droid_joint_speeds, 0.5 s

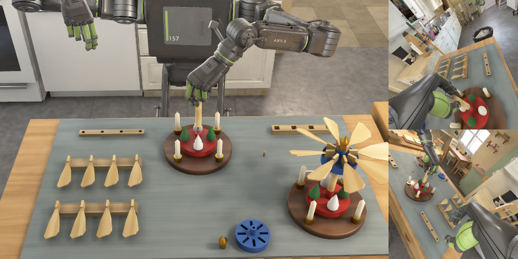R joints 129 73 -81 116 111 -89 20, 359 -268 309, 0 1 -100, 87 50 1, 32, tips 15 23 124, 24 70 125, 6 70 125, -10 40 66, -22 40 59. L joints 99 40 -77 102 98 -68 11, 474 57 205, -3 -7 -100, -58 82 -4, 9, tips 16 -34 124, 23 -57 126, 6 -58 125, -10 -43 56, -22 -42 51. Torso joints 360. Base. Camera 1512 104 1008, -75 -4 -66, -6 100 0

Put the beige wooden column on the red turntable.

[0.00, 0.00, 0.00, 0.00, 0.00, 0.00, 0.00, 0.66, 0.000, 0.000, 0.000, 0.000, 0.000, 0.000, 0.000, 0.000, 0.000, 0.000, 0.000, 0.000, 0.000, 0.000, 0.000, -0.10, 0.03, -0.04, 0.07, -0.10, 0.08, 0.02, 1.00, -0.001, 0.020, 0.007, 0.002, -0.011, 0.004, 0.001, -0.010, 0.004, 0.000, 0.000, 0.000, 0.000, 0.000, 0.000, 0.000, 0.000, 0.000, 0.000]
